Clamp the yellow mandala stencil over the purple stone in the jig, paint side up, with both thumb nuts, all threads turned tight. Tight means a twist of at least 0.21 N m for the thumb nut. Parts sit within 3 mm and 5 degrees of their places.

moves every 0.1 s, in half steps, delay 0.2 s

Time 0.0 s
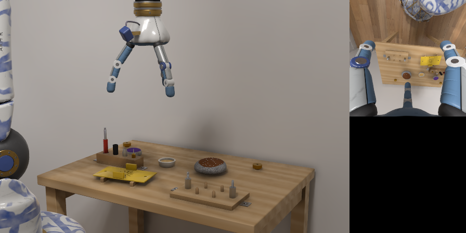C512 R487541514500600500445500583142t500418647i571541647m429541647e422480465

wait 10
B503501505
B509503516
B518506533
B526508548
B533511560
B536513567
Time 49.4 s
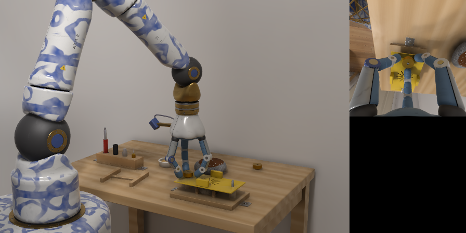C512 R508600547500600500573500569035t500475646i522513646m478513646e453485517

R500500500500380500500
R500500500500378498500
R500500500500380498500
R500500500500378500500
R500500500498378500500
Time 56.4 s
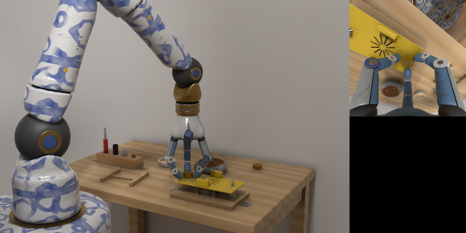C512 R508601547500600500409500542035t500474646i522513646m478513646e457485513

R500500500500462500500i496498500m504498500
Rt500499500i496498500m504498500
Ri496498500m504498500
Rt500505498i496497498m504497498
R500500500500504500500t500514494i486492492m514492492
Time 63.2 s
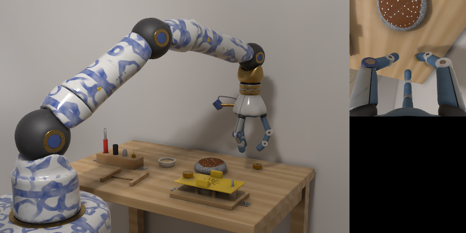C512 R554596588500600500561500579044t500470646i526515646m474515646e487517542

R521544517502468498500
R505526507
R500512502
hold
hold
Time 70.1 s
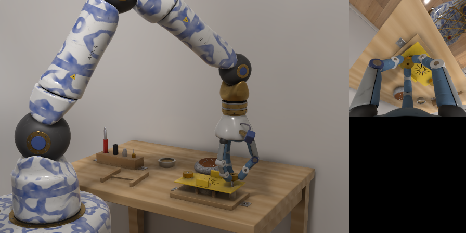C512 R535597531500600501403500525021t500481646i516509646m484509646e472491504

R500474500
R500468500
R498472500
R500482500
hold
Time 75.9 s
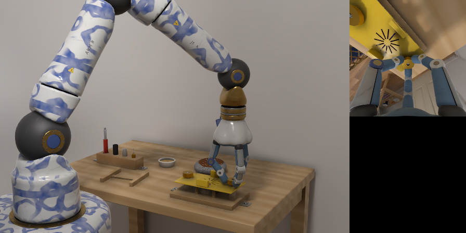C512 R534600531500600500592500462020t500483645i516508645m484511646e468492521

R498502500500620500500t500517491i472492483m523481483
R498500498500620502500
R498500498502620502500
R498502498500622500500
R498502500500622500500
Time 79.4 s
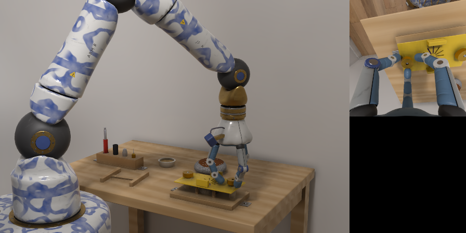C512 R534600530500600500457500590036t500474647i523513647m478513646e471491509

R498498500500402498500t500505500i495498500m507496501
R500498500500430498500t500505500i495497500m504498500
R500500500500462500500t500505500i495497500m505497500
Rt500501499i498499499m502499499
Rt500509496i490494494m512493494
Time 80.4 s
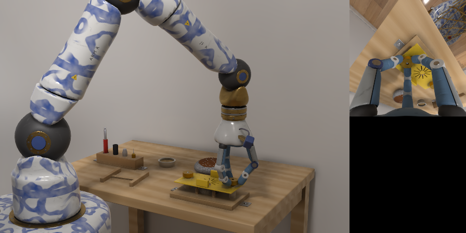C512 R535600530500600500404500528021t500480646i515508645m484509646e473491504

R498498500500608500500t500514494i482494491m517488490
R498498500500618500500t500515492i480493489m518486488
R498498500500620502500t500518491i478492487m521485486
R500498500500620502500t500520489i476490485m524484483
R500498500500620502500
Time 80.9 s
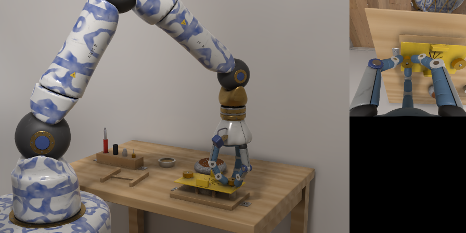C512 R535600531501600500458500591021t500480646i516507645m485509646e471491508

R498498500500622500500t500519490
R498498500500620500500m523483483
R498498500500620500500
R500498500500620502500
R500498498500622502500
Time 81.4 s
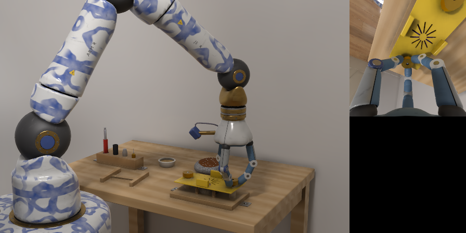C512 R535600531501600500560500580020t500481645i516508645m485510646e470491513

R498498498500620500500
R498498500500620500500i475491485m523482483
R498498500500622500500
R498498498500620500500
R498498498500620500500
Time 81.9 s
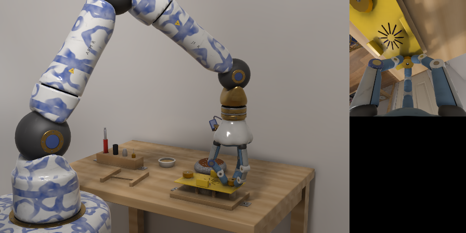C512 R535600531500600500598500483020t500481645i516508645m485510646e469492519

R498500498502620500500
R498500498502620500500
R498498498500620500500
R498498498500620502500
R498500498500622500500
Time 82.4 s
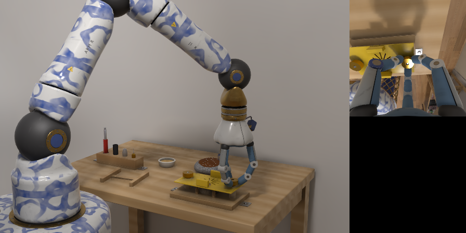C512 R535600530500600500530500405020t500481645i516508645m485509646e467493526

R498500498500622500500
R498500500500622500500
R498500500500618500500t500514493i481493490m518486488
R498498500500594500500t500505498i493497497m507495497
R498500500500566500500t500499500i501500500m500501500
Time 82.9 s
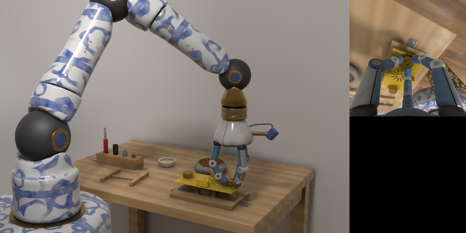C512 R535600530500600500429500430020t500481645i515508645m485509646e465496534

R498500500500514500500t500499500i501501500m499501500
R498500500500464500500t500499500i501501500m498500500
R500500500500420500500t500499500i501502500m498501500
R500500500500392500500t500498500i502502500m497502500
R500498500498380500500t500498499
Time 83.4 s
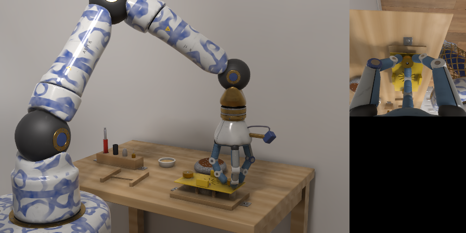C512 R534600530500600500417500444026t500478646i518509646m483510646e464497537

R500498500500380500500t500499500m498501500
R500498500500380500500
R502498500500380500500i501501500m498501500
R500498500500378500500t500499500i502502500m498501500
R500500500500380500500
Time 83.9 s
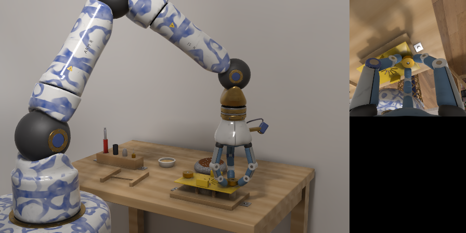C512 R534600530500600500510500400030t500476646i520511646m480512646e466494529

R500500500500380500500t500498500
R500500500500380500500m499500500
R500498500500380500500
R500498498500380500500
R500500500500380500500
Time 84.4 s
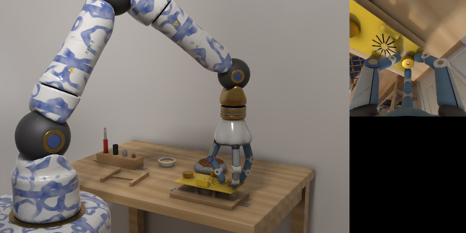C512 R534600531500600499593500463035t500474646i522513646m478513646e468492521

R500500500500380500500
R500500500500380500500
R500500500500380500500
R500500500500378500500
R500498500500380500500
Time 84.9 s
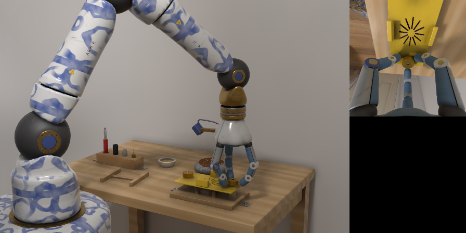C512 R534600530501600500576500565035t500474646i522513646m478513646e469491515

R500498500500380500500
R500500500500380500500
R500500500500382500500
R500500500500380500500
R500500500500380498500
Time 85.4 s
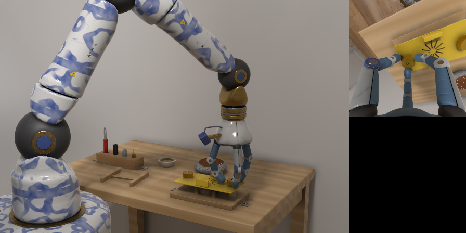C512 R534600531500600500477500597035t500474646i522513646m478513646e471491510

R500500500500384498500t500502500i499499500m502499500
R500500500500404500500t500507500i494496500m504498500
R500500500500430500500t500509500i493496500
R500498500500462500500t500504500i497498500m504498500
R498498500500486500500t500498500i497498500m504498500
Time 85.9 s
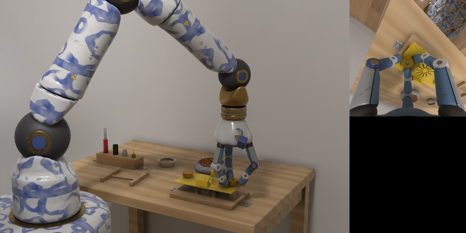C512 R535600531500600500407500536029t500478646i519511646m480512646e473491505

Ri501501500m504498500
Rt500506498i496498498m504498498
R500500500500506500500t500515494i486492492m514492492
R500500500500526500500t500518492i481489489m518490489
R500500500500550500500t500517492i481489489m518489489
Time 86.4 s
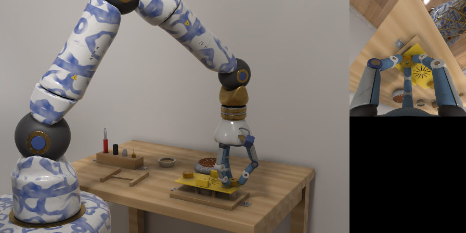C512 R535600531500600500403500525024t500479646i517510646m484510646e473491504

R498500500500582500500i481490489
R498498500500606500500i480490489m518488489
R498498500500620500500t500518492i479490488m519487488
R500500502500622502500t500520490i477489486m522486485
R500500500500620502500t500521489i476488485m524485484
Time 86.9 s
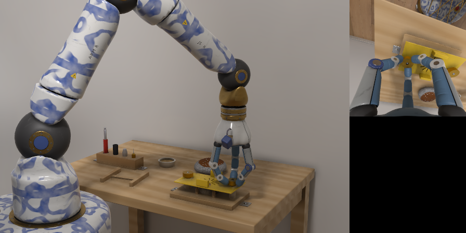C512 R535600530500600500439500579021t500480646i516508645m485510646e472491507

R500498500500622500500
R500498502500620500500i475489485
R500500502500622500500
R500500500500622500500
R500500500502620500500
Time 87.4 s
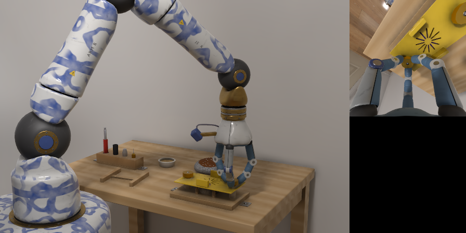C512 R535600531500600500542500591020t500481646i515508645m485510646e471491512

R500500500502620500500
R500500500500620500500
R500500500500622502500
R500500500500620500500t500520490i474490484m523483484
R500500500500620500500
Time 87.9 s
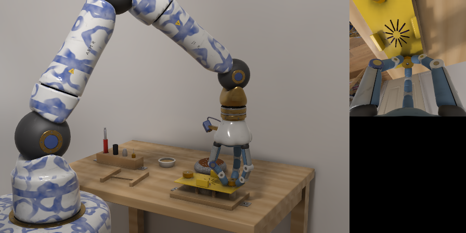C512 R535600531500600500600500504020t500482646i515508645m485511646e469491518

R500500498500622500500
R500500498500622500500
R500500498500620500500
R498500498500620500500
R498500498500620500500
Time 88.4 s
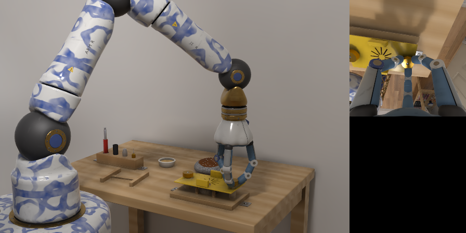C512 R535600531500600500550500413020t500482646i515509645m484510646e467493524

R498500498500622500500
R498500498500622500500
R498500498500620500500
R498500500500616500500t500515493i480492489m518488489
R498500500500596500500t500505498i493497497m507496497
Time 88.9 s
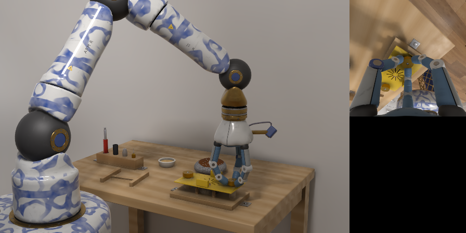C512 R535600530500600500446500416020t500481646i515509645m484510646e466495532

R498500500500566500500t500499500i501500500m500501500
R498500500500512500500t500499500i501501500m499500500
R498502500500462500500t500499500i501501500m498500500
R500502500500420500500t500499500i501502500m498501500
R500500500498394500500t500497500i503502500m497502500
